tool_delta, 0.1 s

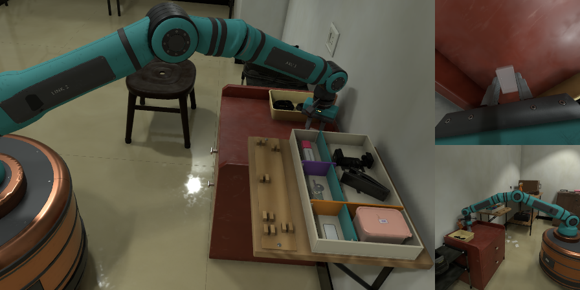R 404 738 1014, 0 100 0, -88 0 47, 33. Base. Camera 1209, 5 63 78, 100 -8 0

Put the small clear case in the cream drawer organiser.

R500501491500500500468 B500500500
